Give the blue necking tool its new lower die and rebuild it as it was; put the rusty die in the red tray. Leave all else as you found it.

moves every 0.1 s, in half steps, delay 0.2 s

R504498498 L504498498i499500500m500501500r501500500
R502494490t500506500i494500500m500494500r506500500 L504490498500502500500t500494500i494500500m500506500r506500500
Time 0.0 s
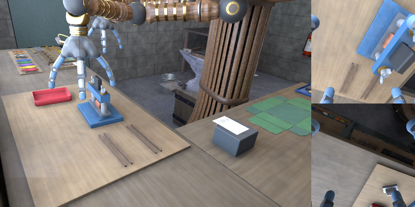C526 R425574602500600500526500404195t500390679i609500679m500609679r391500679e467515696 L438576446500600500474500596195t500610679i610500679m500390679r390500679e481518541

R502486479t500512500i489500500m500489500r511500500 L504476498500506500500t500488500i488500500m500512500r512500500
R502480457t500511500i489500500m500489500r511500500 L504466500500518500500t500489500i489500500m500512500r512500500
R502478433500498500500t500509500i489500500m500489500r511500500 L503460501501534502500t500491500i489500500m500511500r511500500
R500478414t500506500i489500500m500489500r511500500e455484426 L506464508501552502500t500494500i489500500m500511500r511500500e499484503
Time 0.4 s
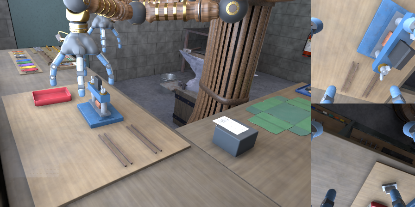C526 R424572599500600500526500404182t500399679i601500679m500601679r399500679e465514695 L439573446500600500478500597182t500601679i600500679m500399679r399500679e481517540

R499480406501498502500t500505500i489500500m500489500r511500500e455482417 L513474518500570500500t500495500i489500500m500511500r511500500e501460522
R500482403t500505500i489500500m500489500r511500500e458488414 L519482531499582498500t500495500i489500500m500511500r511500500e506466532
R501484405t500507500i489500500m500489500r511500500e463494409 L524488542499586498500t500493500i489500500m500511500r511500500e510494535
R501488407498498501500t500508500i489500500m500489500r511500500e469494413 L523496546500588500500t500492500i489500500m500511500r511500500e513506542
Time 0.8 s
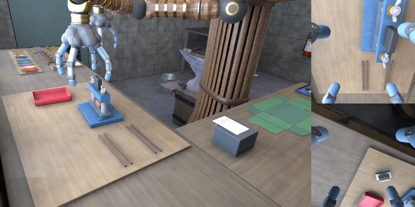C526 R423568577500600501528501404158t500409679i586500679m500586679r414500679e454510675 L441566450500600500531500595157t500591679i586500679m500414679r414500679e481510546

R501492411t500508500i489500500m500489500r511500500e474492419 L523500546500590500500t500491500i489500500m500511500r512500500
R501496431498498501500t500508500i489500500m500489500r511500500 L524502542499588498500t500491500i488500500m500512500r512500500
R502500455t500509500i489500500m500489500r511500500 L520504535501586497500t500491500i488500500m500512500r512500500e510482531
R503502477t500509500i488500500m500488500r512500500 L515506524501584497500t500491500i488500500m500512500r512500500e507468521
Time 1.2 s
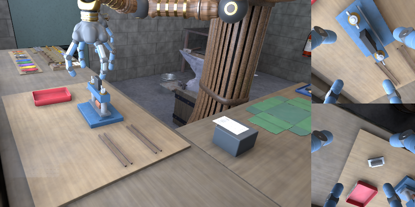C526 R423566559501600500529500404135t500419679i573500679m500573679r427500679e449508659 L445565461499600499584501554133t500581679i573500679m500428679r428500679e485512556

R503502488t500509500i488500500m500488500r512500500 L508502514500582500500t500491500i488500500m500512500r512500500e503490507
R502500495499498503500t500509500i488500500m500488500r512500500 L507502506500572500500t500490500i488500500m500512500r512500500e501502502
Rt500511500i487500500m500487500r513500500 L505506502499560498500t500488500i488500500m500512500r512500500
R502496499500500500500t500512500i487500500m500487500r513500500 L502500499499538498500t500488500i489500500m500511500r506500500
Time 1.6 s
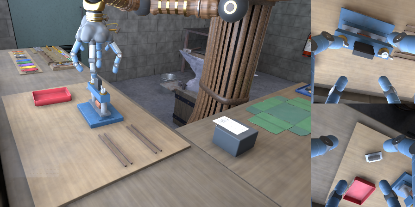C526 R423567555500600500530500404109t500430679i559500679m500559679r441500679e448509656 L448567464499600500600501495108t500569679i558500679m500442679r442500679e487509561

R502496499t500512500i487500500m500487500r513500500 L502498499500514500500t500488500i494500500m500506500r506500500
Rt500513500i494500500m500494500r506500500 Lt500487500i496500500m500504500r504500500
Rt500513499i495500499m500495499r505500499 Lt500497499i494500499m500506499r506500499
R504498498t500506499 Lt500490497i484500495m500516495r517500495
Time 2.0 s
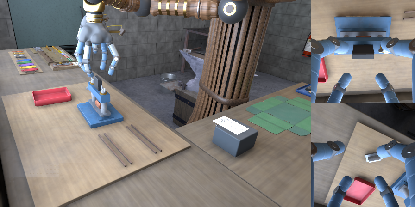C526 R423567555500600500530500404083t500443679i546500679m500546679r454500679e448509656 L447567465500600500598500478085t500556679i549500679m500452679r450500679e487509561

Rt500505498i488500497m500488497r512500497 Lt500496500i500500499m500499500r501500500
Rt500502500i499500500m500499500r501500500 Lt500493499i495500498m500505498r506500498
R505498497t500503501 L505498497t500500501i508500502m500492502r492500502
R505496497t500503501
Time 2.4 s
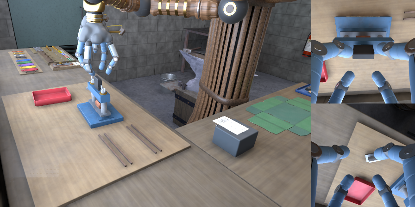C526 R423567555500600500530500404064t500454678i538500678m500538678r462500678e448509656 L447567465500600500598500479069t500546678i542500677m500458677r458500677e487509561

Rt500502499i498500499m500498499r502500499 Lt500502501i506500502m500494502
R504498498t500502500i501500500m500501500r499500500
hold
L502506499t500497500i497500500m500503500r502500500
L502534499t500491500i492500500m500509500r508500500
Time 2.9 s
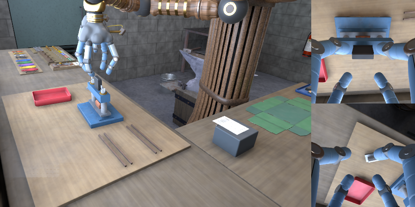C526 R423567555500600500530500404064t500457678i541500678m500541678r459500678e448509656 L448567464500600500598500479074t500547679i547500679m500453679r453500678e487509561

L502558499502502499500t500488500i488500500m500512500r511500500
L504556498t500488500i488500500m500512500r511500500e499524494
L503538497t500488500i488500500m500513500r511500500e500516496
L504516498t500488500i488500500m500513500r511500500
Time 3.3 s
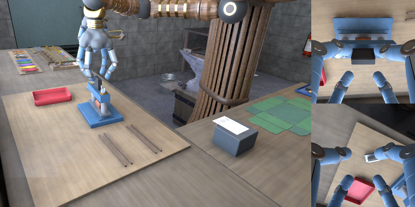C526 R423567555500600500530500404065t500457679i542500678m500542678r458500678e448509656 L448576465500600500598500478056t500537679i538500679m500462679r461500679e487514560

Lt500488500i488500500m500513500r512500500
Lt500488500i487500500m500514499r512500500
L502498499i487500500m500509499r512500500
Lt500501499i497500499m501500498r505500500
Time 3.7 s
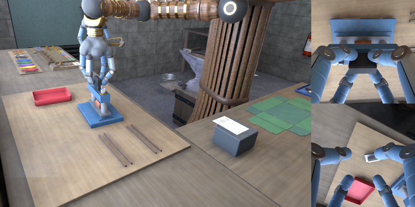C526 R423567555500600500530500404065t500457679i542500678m500542678r458500678e448509656 L448579464500600500598500478027t500523679i525500679m500476680r474500679e487515561

Lt500493495i492499494m502512493r509501494
Lt500487492i485498489m502520488r516502489
L502494499t500482491i479497487m502525487r521503487
L504480498i481496489m504522488r518505489
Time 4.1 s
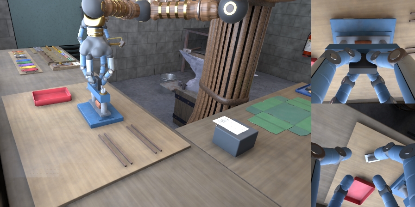C526 R423567555500600500530500404065t500457679i542500678m500542678r458500678e448509656 L448579464500600500598500478022t500521679i520502679m498479679r479498679e487516561

L504460498i483494490m507519489r517507490
L502432499t500485491i485493491r517509490
L503406497m509519489e492454488
L504398489e490444483
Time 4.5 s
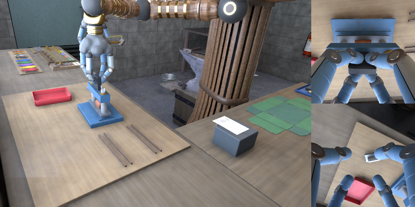C526 R423567555500600500530500404065t500457679i542500678m500542678r458500678e448509656 L448574464500600500598500478017t500519679i516504677m495483678r481496677e487512560

Re498506492 L506404475i485491491m510519489r517511489e487438471
L510420445e482420447
R502494495 L511430418i485490491r517513489e477426427
R506494480500508500500 L514448401e475456408
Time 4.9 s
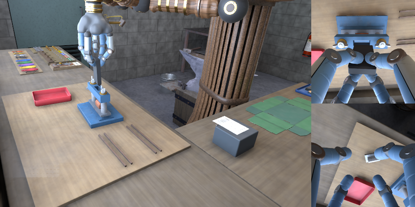C526 R423567555500600500530500404065t500457679i542500678m500542678r458500678e448509656 L448556462500600500597500478016t500519678i516504677m495483678r481496677e485503558

R507490464500516500500 L515458394t499485491i485489491m511518489r517514489e478472404
R513494446500524500500 L517468393e481480396
R512492431501530502500 L515468394t499485491i485488491m512518489r517515489e486484397
R516496424501534502500 L517474393e491486394
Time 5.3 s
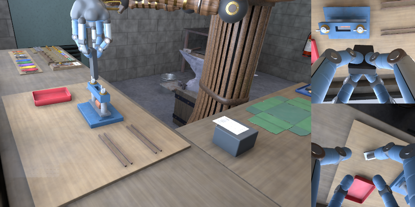C526 R424566550500600500521500402065t500457679i542500678m500542678r458500678e447508649 L450544439501600501597500478017t500519678i516503677m496482678r481496677e479489534

R516498424500534500500 L516480391e496490392
R514500425500534500500 L517482393t499485491i485487491m513518489e501496392
R512500426498534501500 L515482394e507494391
R512502426498534501500 L515484394t499484491i485486491m514518489r517515490e514494390
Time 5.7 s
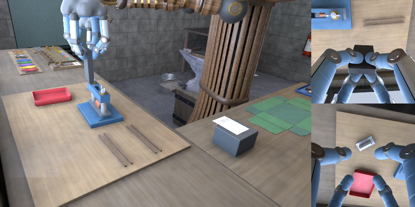C526 R426565535500600501499501400065t500457679i542500678m500542678r458500678e445507637 L452540418501600501597499478017t500519678i517503677m496482678r481496677e478486517

R515504427498534501500 L515488394e520496385
R515504427499532503500 L515490394e527498386
R513506428499532503500 L514492397t499484491i484486490m515519489e534498387
R514508430498534501500 L514494401t499484491e541500387
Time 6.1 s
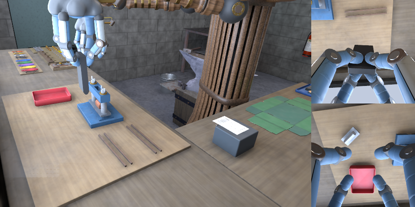C526 R428567516500600501469501405065t500457679i542500678m500542678r458500678e446507616 L455538390501600501597499478017t500519678i517503677m496482678r481496677e482484486

R513510437498532501500 L512496411t499484491r516515490e545506396
R509512456498522501500 L509498439t499484491e537506422
R505512478498514501500 L505500467t498484491e525510453
R504508494 L502496490t498484491e514506474
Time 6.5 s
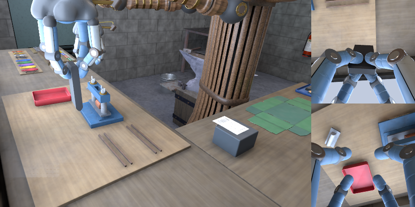C526 R430569501500600501449501414065t500457679i542500678m500542678r458500678e448507604 L458538370501600501597499478017t500519678i517503677m496482678r481496677e489484468

R502502499 L502494499t498484490
Lt498484490
R503498501500500500500 Lt498484490
Lt498484490m515519488
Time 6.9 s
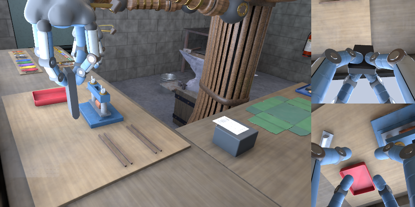C526 R431571498500600500444500417065t500457679i542500678m500542678r458500678e450508601 L458539364500600501597500478017t500519678i517503677m496482678r481496677e492485462

L503494503t498484490
Lt498484490
Lt498484490
R503496507 L502490508t498484490
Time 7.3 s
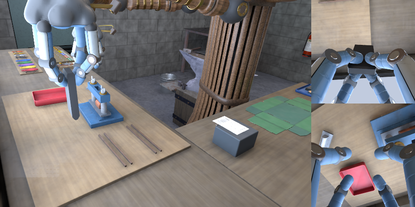C526 R431571497500600501444501417065t500457679i542500678m500542678r458500678e450508600 L458539364500600501598500478017t500519678i517503677m496482678r481496677e492485462

R502496510 L502490510t498484490
Lt498484490
L503492505t498484490
R502498504 Lt498484490
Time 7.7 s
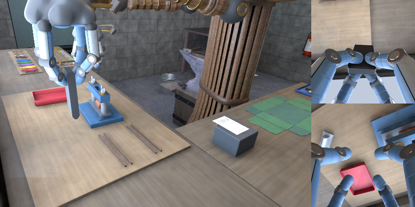C526 R431571498500600501444500417065t500457679i542500678m500542678r458500678e449508601 L458539365500600501597500478017t500519678i517503677m496482678r481496677e491485463

Lt498484490
R502498504 Lt498484490
Lt498484490 B502500506
Lt498484490 B508499519
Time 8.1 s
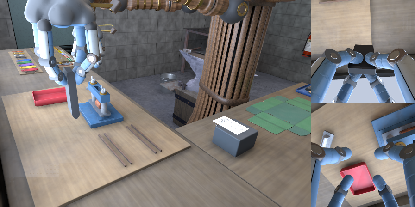C526 R431571498500600501444500417065t500457679i542500678m500542678r458500678e449508601 L458539365500600501597500478017t500519678i517503677m496482678r481496677e491485463

Lt498484490 B515499535
Lt498484490 B521499549
Lt498484490 B525500559
Lt498484490 B528500565
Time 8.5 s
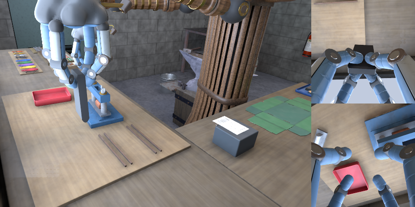C526 R433570489500600500449500414065t500457679i542500678m500542678r458500678e445508592 L467538358500600500599500483017t500519678i517503677m496482678r481496677e495485457

Lt498483490 B528500565
Lt498483490 B526499561
Lt498483490 B521499552
Lt497483490 B516499540
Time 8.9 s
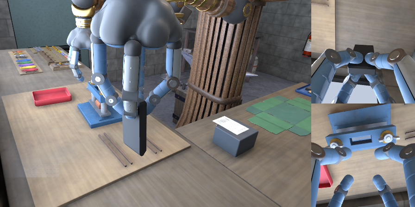C526 R441571455500600501466501406065t500457679i542500678m500542678r458500678e434508560 L500539333500600501600500503017t500519678i517503677m496482678r481496677e509485437

Lt497483490 B510500525
Lt497483490
Lt497483490
Lt497483490
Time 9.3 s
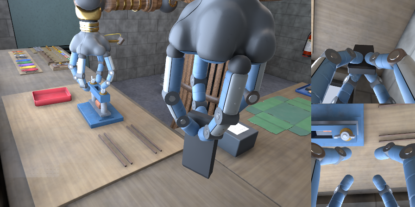C526 R451571435500600501478501402065t500457679i542500678m500542678r458500678e430508538 L525539322500600501599500515017t500519678i517503677m496482678r481496677e520484426

Lt497483490
Lt497483490
Lt497483490
L502494504t497483490
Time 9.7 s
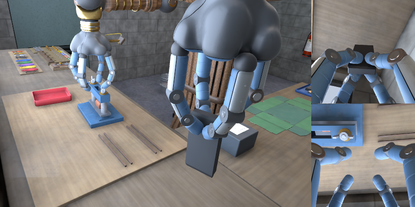C526 R451570436500600500478500402065t500457679i542500678m500542678r458500678e430508538 L525538322500600501599500515017t500519678i517503677m496482678r481496677e520485426

Lt497483490
Lt497483490
Lt497483490
R502504504 Lt497483490
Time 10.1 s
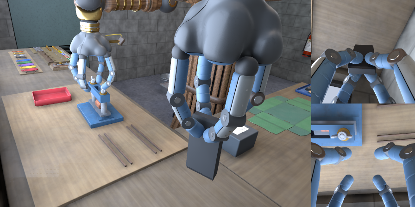C526 R451571436500600501478501402065t500457679i542500678m500542678r458500678e430508538 L525539322500600501599500515017t500519678i517503677m496482678r481496677e520484426

R503524501 Lt497483490
R504540498 Lt497483490
R503546501497498499500 Lt497483490
R503540503 Lt497483490
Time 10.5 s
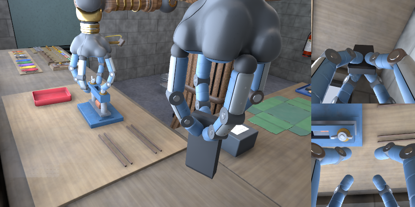C526 R451574436500600501478501402065t500457679i542500678m500542678r458500678e431511538 L525539322500600501599500515017t500519678i517503677m496482678r481496677e520485426

R511522506 Lt497483490
R519502507 L501492506t497483490
R524496509e507498490 Lt497483490
R527498516e501494497 Lt497483490
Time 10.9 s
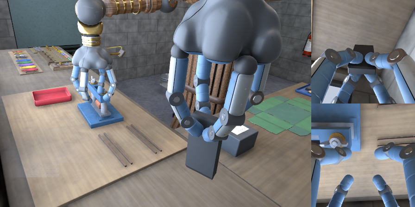C526 R453582435500600500479500402065t500457679i542500678m500542678r458500678e431515539 L525539322500600501599500515017t500519678i517503677m496482678r481496677e520484426

R530498526e497504503 Lt497483490
R522498538t500497501e488508517 Lt497483490
R505498550t500496501e478506530 Lt497483490
R482498552t500495501e476510535 Lt497483490
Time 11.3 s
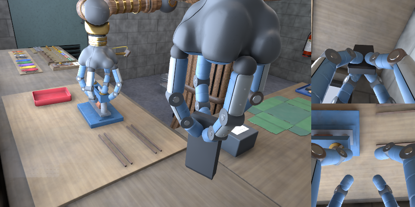C526 R458581439500600499479499402062t500460678i542500678m500542678r458500678e429515541 L525539322500600501599500515017t500519678i517503677m496482678r481496677e520485426

R460496538t500495501 Lt497483490
R449496514502500499500t500496501 Lt497483490
R451498485 Lt497483490
R467498462 Lt497483490
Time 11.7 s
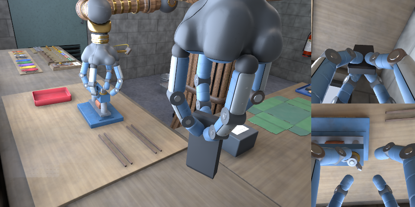C526 R453581447500600499479499402067t500455679i542500678m500542678r458500678e424516548 L525539322500600501599500515017t500519678i517503677m496482678r481496677e520485426

R495498450t500503500 Lt497483490
R520496453t500504499e535490451 Lt497484490
R543496474t500506499 Lt497484490
R552496498 Lt497483490
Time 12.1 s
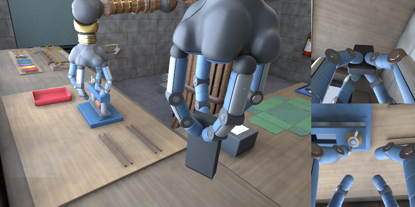C526 R448581438501600501479501402070t500452680i542500678m500542678r458500678e430514540 L525539322500600501599500515017t500519678i517503677m496482678r481496677e520485426

R549496526t500504499 Lt497483490
R534498546 Lt497483490
R508500556 Lt497484490
R480498553t500496501e474504538 Lt497484490
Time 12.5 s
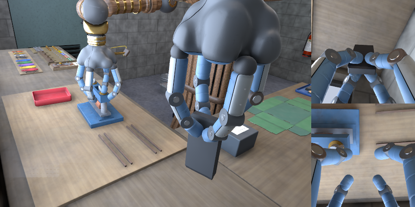C526 R458581439500600500479500402061t500461678i542500678m500542678r458500678e429515541 L525539322500600501599500515017t500519678i517503677m496482678r481496677e520485426

R457498535e480498529 Lt497483490
R448498511t500496501e492500512 Lt497483490
R452498482t500497501e508496488 Lt497484490
R466498460 Lt497484490
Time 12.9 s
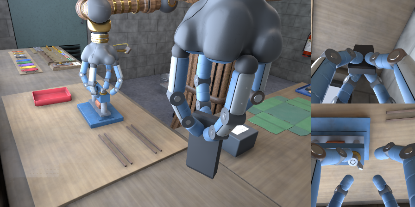C526 R453581447500600500479500402065t500458679i542500678m500542678r458500678e424515548 L525539322500600501599500515017t500519678i517503677m496482678r481496677e520485426

R495496452 Lt497484490
R524496456t500503499 Lt497483490
R544496476t500504499 Lt497483490
R553496500t500505498 Lt497484490
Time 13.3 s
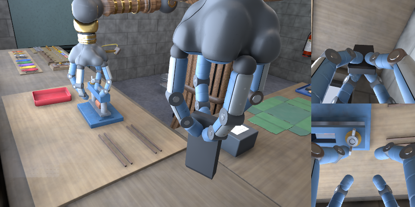C526 R447581439501600501479501402069t500453680i542500678m500542678r458500678e428514542 L525539322500600501599500515017t500519678i517503677m496482678r481496677e520485426

R550496528t500504499e498506505 Lt497484490
R533498549e484506523 Lt497484490
R504500557t500498501e475508536 Lt497484490
R478500552t500496501e474506538 Lt497484490
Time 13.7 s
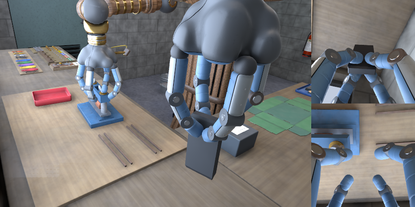C526 R458580439500600500479500402061t500461677i542500678m500542678r458500678e429514541 L525539322500600501599500515017t500519678i517503677m496482678r481496677e520484426

R455498532t500495502 Lt497484490
R446498507t500495501 Lt497484490
R452498478 Lt497484490
R472496458t500499500 Lt497484490
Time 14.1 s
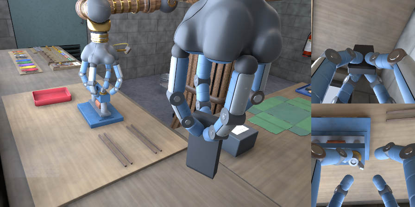C526 R452581447500600500479500402065t500457679i542500678m500542678r458500678e424515548 L525539322500600501599500515017t500519678i517503677m496482678r481496677e520485426

R500496452t500502500 Lt497484490
R525496458e534494454 Lt497484490
R545496479t500505499e524494467 Lt497484490
R554496502 Lt497484490
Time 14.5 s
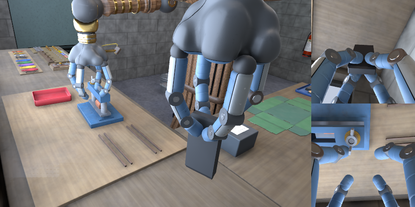C526 R448581438501600501479501402070t500453680i542500678m500542678r458500678e430514540 L525539322500600501599500515017t500519678i517503677m496482678r481496677e520485426

R547498531t500504499 Lt497484490
R530498550 Lt497484490
R502498556t500498500 Lt497484490
R475498551t500496501e474502538 Lt497484490
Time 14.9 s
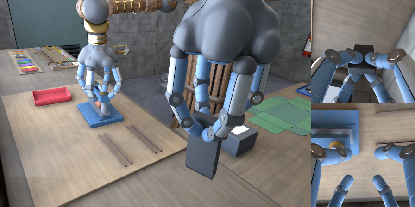C526 R457580438500600500479500402062t500461678i542500678m500542678r458500678e430514539 L525539322500600501599500515017t500519678i517503677m496482678r481496677e520485426

R454500530t500495501 Lt497484490
R447498504t500495501 Lt497484490
R454498477t500497501 Lt497484490
R472498458 Lt497484490
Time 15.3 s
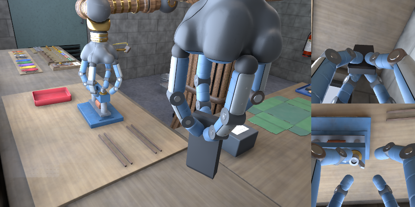C526 R452580447500600500479500402066t500457679i542500678m500542678r458500678e424515548 L525539322500600501599500515017t500519678i517503677m496482678r481496677e520485426

R502498453t500502500 Lt497484490
R527496459t500504499 Lt497484490
R548496480t500505499e524494467 Lt497484490
R553496506t500505499 Lt497484490
